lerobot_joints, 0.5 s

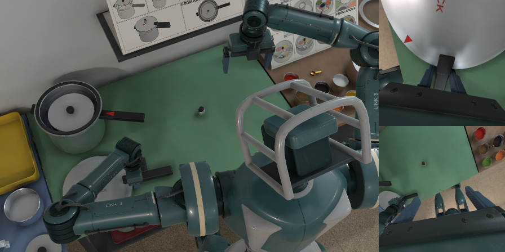R joints 129 10 -98 79 128 -97 68, 417 6 365, 0 0 -100, 0 -100 0, 110. L joints 83 94 -108 130 -107 71 133, 273 379 13, -1 1 -100, 100 7 -1, 35. Torso joints 378. Base. Camera -318 295 1307, 51 -9 -86, -16 -99 0
{"right_j1.pos": 128.9, "right_j2.pos": 10.0, "right_j3.pos": -98.1, "right_j4.pos": 78.7, "right_j5.pos": 127.7, "right_j6.pos": -96.9, "right_j7.pos": 68.3, "right_grip.pos": 100, "left_j1.pos": 82.6, "left_j2.pos": 94.1, "left_j3.pos": -108.3, "left_j4.pos": 130.3, "left_j5.pos": -106.8, "left_j6.pos": 71.1, "left_j7.pos": 133.2, "left_grip.pos": 32, "t1.pos": 378.3, "forward.pos": 0.0, "left.pos": 0.0, "turn_left.pos": 0.0}

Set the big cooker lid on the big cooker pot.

{"right_j1.pos": 128.9, "right_j2.pos": 9.9, "right_j3.pos": -98.1, "right_j4.pos": 78.7, "right_j5.pos": 127.7, "right_j6.pos": -96.9, "right_j7.pos": 68.3, "right_grip.pos": 100, "left_j1.pos": 82.5, "left_j2.pos": 94.6, "left_j3.pos": -108.3, "left_j4.pos": 129.9, "left_j5.pos": -106.6, "left_j6.pos": 70.8, "left_j7.pos": 132.1, "left_grip.pos": 0, "t1.pos": 378.2, "forward.pos": 0.0, "left.pos": 0.0, "turn_left.pos": 0.0}
